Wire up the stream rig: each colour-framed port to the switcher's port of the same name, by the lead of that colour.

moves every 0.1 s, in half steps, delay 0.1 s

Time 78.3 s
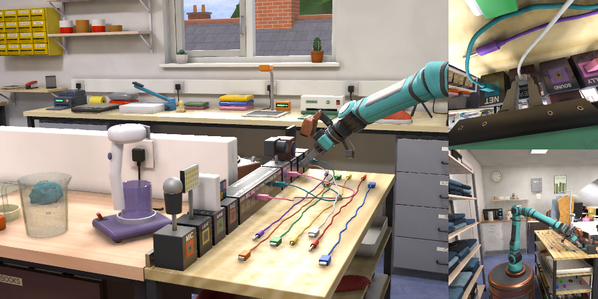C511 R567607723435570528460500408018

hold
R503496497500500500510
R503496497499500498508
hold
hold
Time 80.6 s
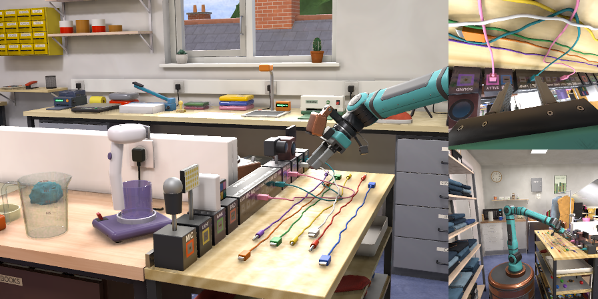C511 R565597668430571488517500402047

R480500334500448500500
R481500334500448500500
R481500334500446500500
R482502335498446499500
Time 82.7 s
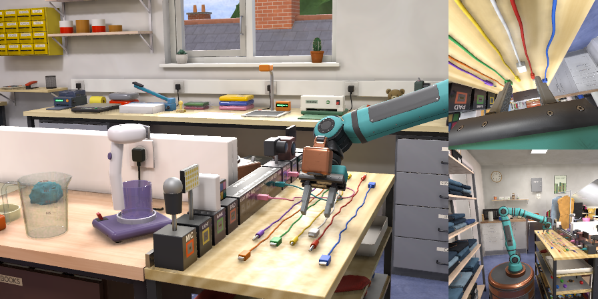C511 R553606578470571436591500457047

R499536487
R499538487
R499538487
R499536489
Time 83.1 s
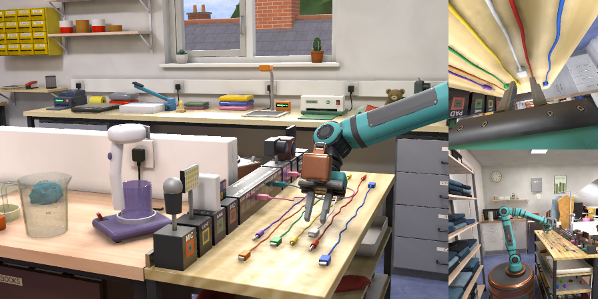C511 R553610576470571436591500458027

R499530494
R500520496
hold
hold
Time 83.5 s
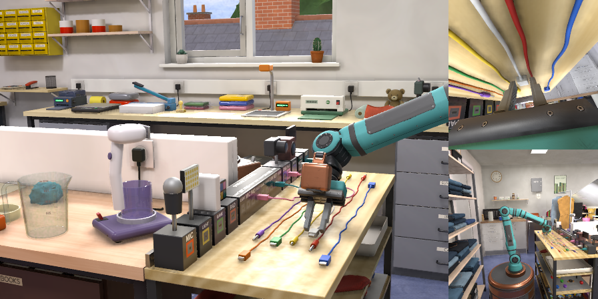C511 R552615575470571436591500458027

R502502499500500500473
hold
hold
hold
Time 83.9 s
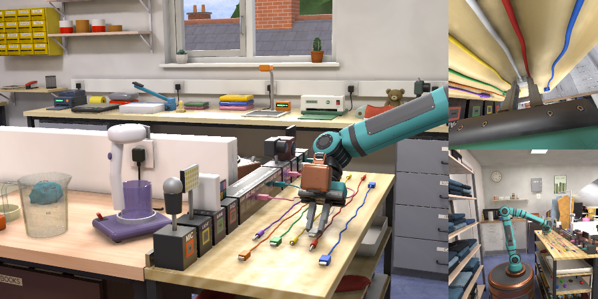C511 R553616575471571436591500458019

hold
hold
R502478504500506500500
R504454509500512500500
R505428524501524502500
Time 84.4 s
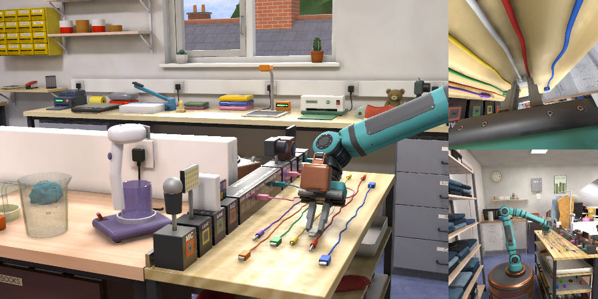C511 R553615575470571436590500457019

R508414540501534502500
R506424564501542502500
R507440584500548500500
R505462599500552500500
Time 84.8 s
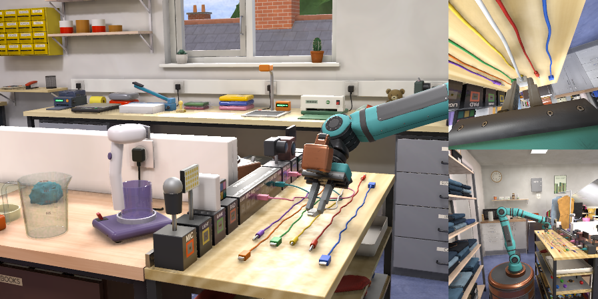C511 R553603582459571442582500443019

R506474608500554500500
R506482611501556502500
R505486613503556500500
R506488614503556500500
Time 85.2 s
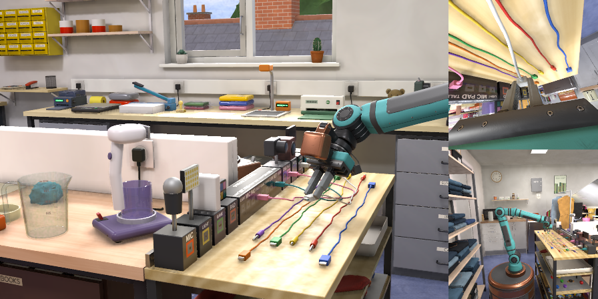C511 R554599598445570455563500422019

R506490615503556500500
R506492616500556500500
R506494615500556500500
R506496617502556501500
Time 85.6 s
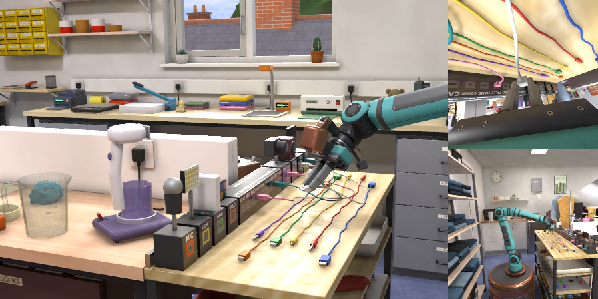C511 R555598615435571473538499408019

R506498617502556501500
R506500616502556501500
R508502616502556500500
R506502616502554500500
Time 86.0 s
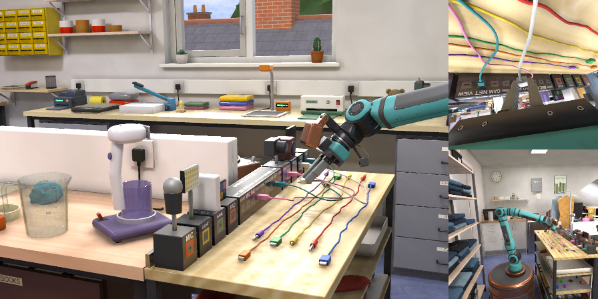C511 R555598633429570492510499401019

R506504617502554500500
R503506616502556500500
R500512614502554500500
R489524605502548500500
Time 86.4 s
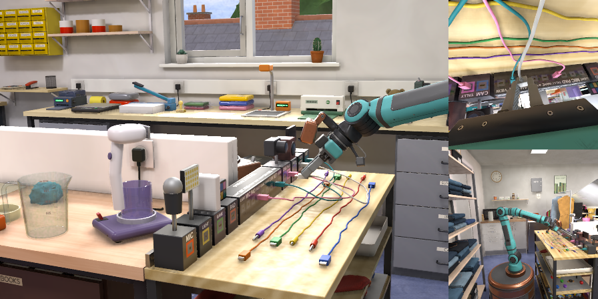C511 R556599651430571513482499402019

R475534592502540500500
R467540566502526499500
R465540544502516499500
R473530524
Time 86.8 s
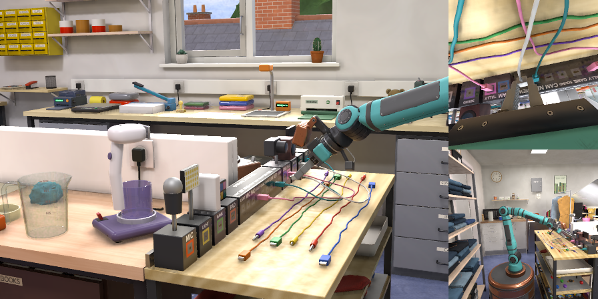C511 R553604664435571527462500407019

R482520514500504500500
R492510506
hold
hold
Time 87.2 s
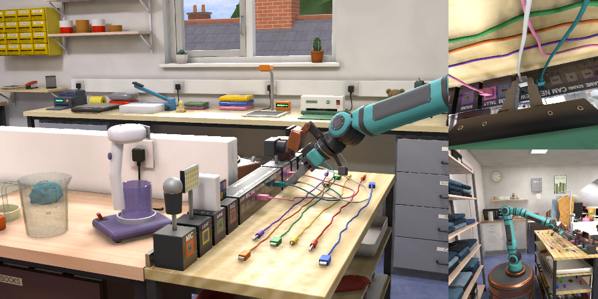C511 R550607667435571528460500408019

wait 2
R493496503
R485496506
R482496508
R485496505
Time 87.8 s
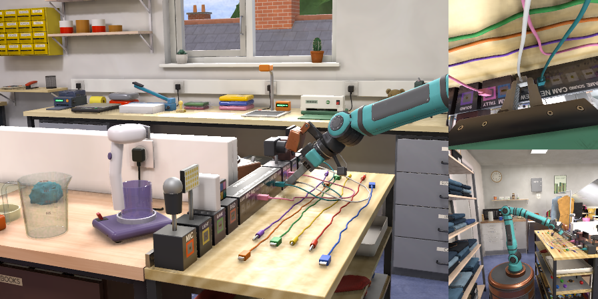C511 R549607667435571528460500408019

R488496503
R490496502
R486498504501500502500
R482498508
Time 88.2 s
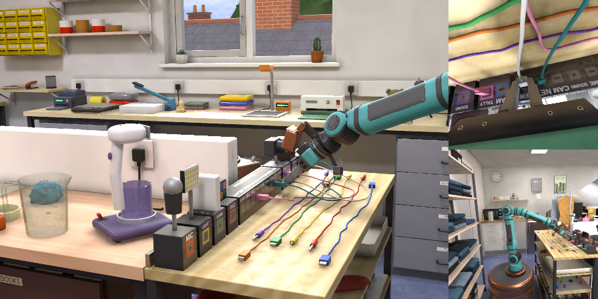C511 R546607668435571528460500408019

R478498510502500504500
R474500511
R476500510
hold
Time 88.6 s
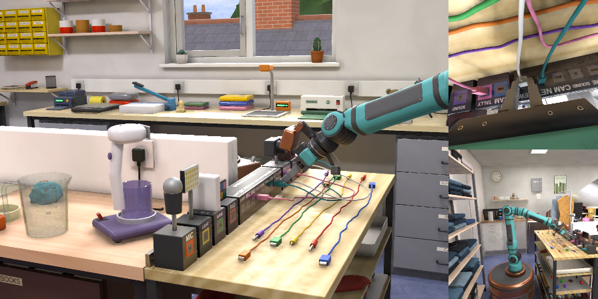C511 R544607669435571528460500408019

R493498503501500502500
R502498499
R504498498
hold
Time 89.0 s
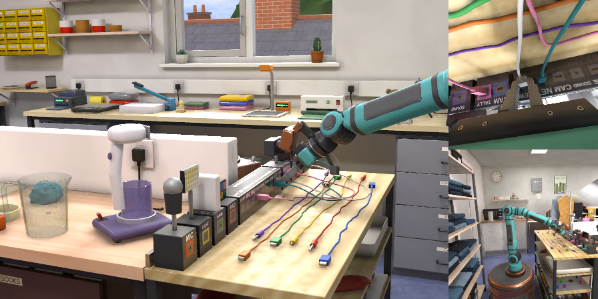C511 R544607669436571528460500408019

R503498497500500500500
hold
hold
hold
R502498499500500500510
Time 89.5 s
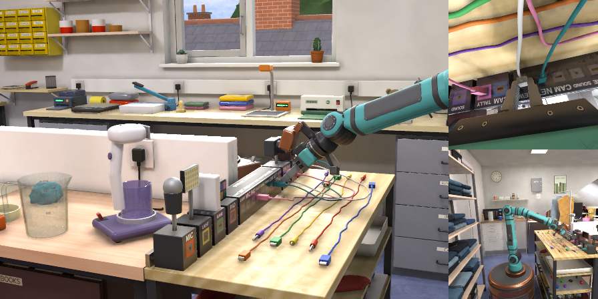C511 R544607669435571528460500408019

R502498499500500500508
hold
hold
hold
hold
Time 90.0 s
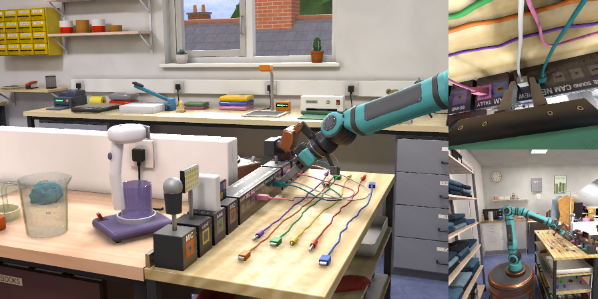C511 R544607669435571528460500408027

R510476493
R517454484500496500500
R516436456500486500500
R507436425500474500518
R490454392500460500500
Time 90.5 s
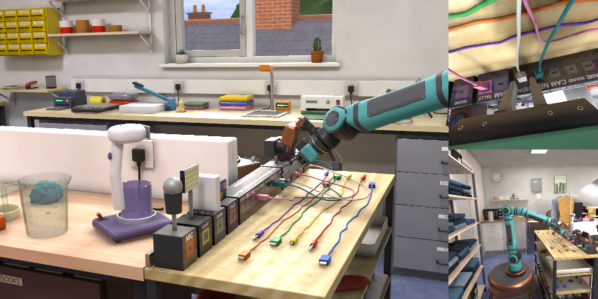C511 R546603667435571527462500408027

R477472370500452500500
R467488357500446500500
R460496351500444500500
R459500349500442500500
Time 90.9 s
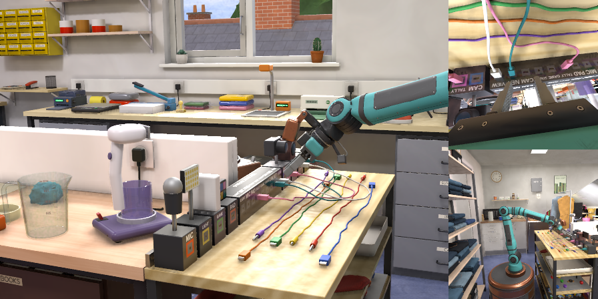C511 R544597650431571513482500402045

R458502350498442500500
R459502349498442500500
R459502350498442502500
R457500350498444502500
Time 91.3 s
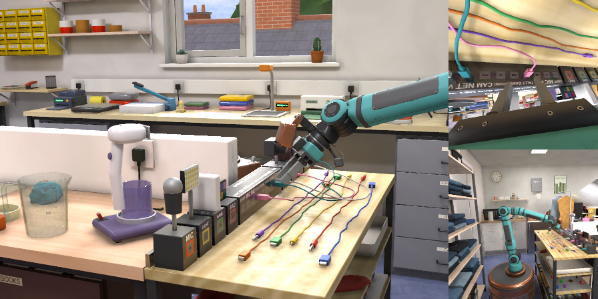C511 R537597628430571492512501401045

R458500351498444502500
R455500351498444499500
R456502351500442500500
R455502352500442500500
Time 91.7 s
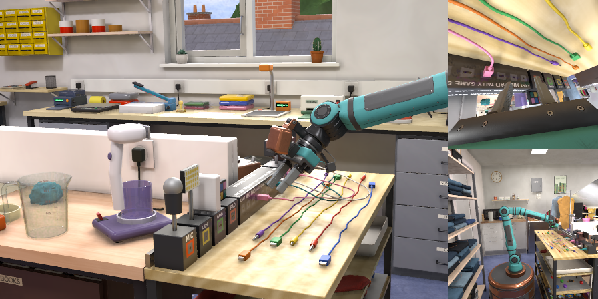C511 R531598605435571472540500408045

R455500353499442502500
R455502352497442501500
R454502353497442500500
R454504350497442500500
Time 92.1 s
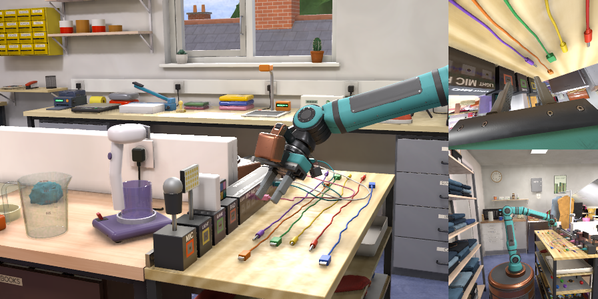C511 R524598583446571455565501424045

R455510352497444500500
R459522361498450501500
R463534378498460501500
R473538403498470501500
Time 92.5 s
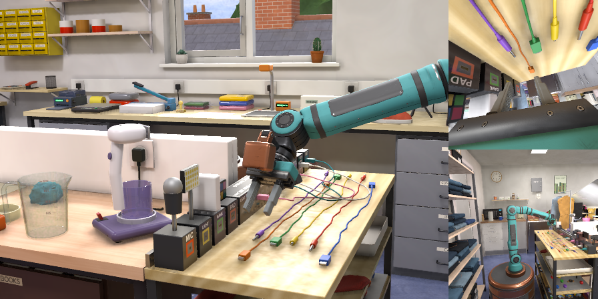C511 R516600561462571441584500446045

R480536429498480501500
R489524458
R494512478500494500500
hold
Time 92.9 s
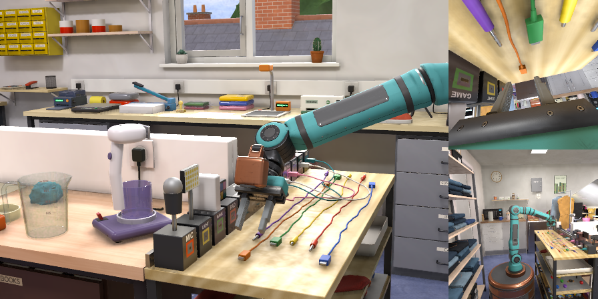C511 R512605548470571436590500457045

hold
R502498499
hold
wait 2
R505498502
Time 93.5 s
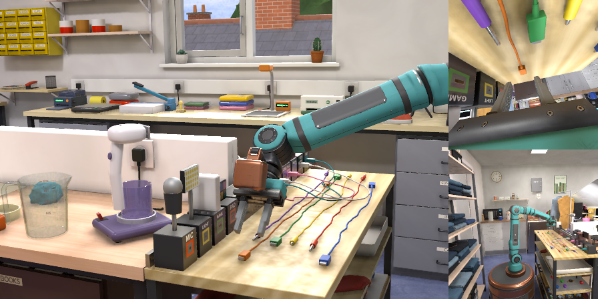C511 R512606547471571436591500458045

R505496502
hold
hold
hold
R498512490500500500480
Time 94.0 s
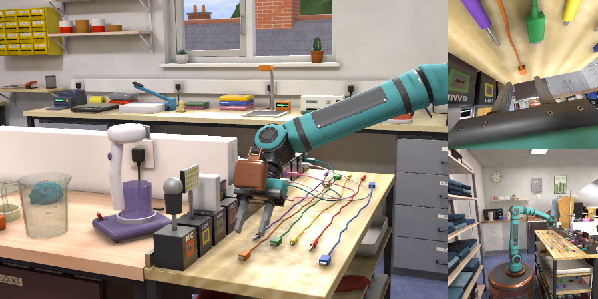C511 R512606548470571436591500458045

R494524481
R490536474
R489538472
R494538477
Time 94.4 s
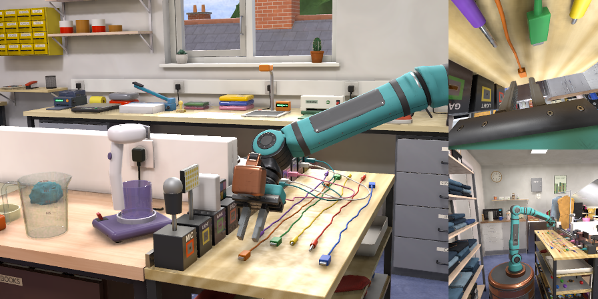C511 R511610545471571436591500459025

R495534480
R499526487
R499516494
R501508497
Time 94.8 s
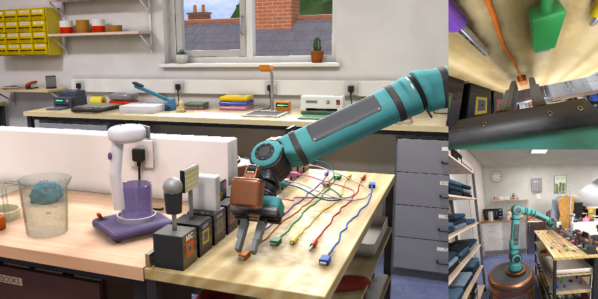C511 R510615542471571436591500458025

hold
hold
R503498501500500500475
hold
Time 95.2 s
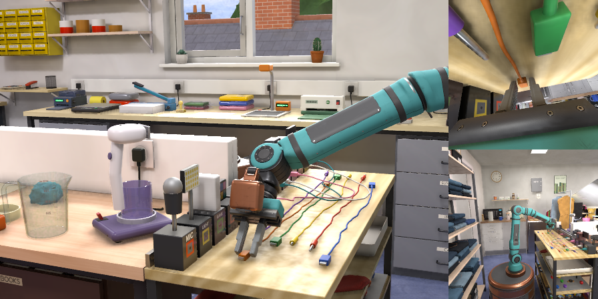C511 R510616542471571436591500458025

hold
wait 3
R502476499500508500500
R501454502500516500500
R502436504498528501500
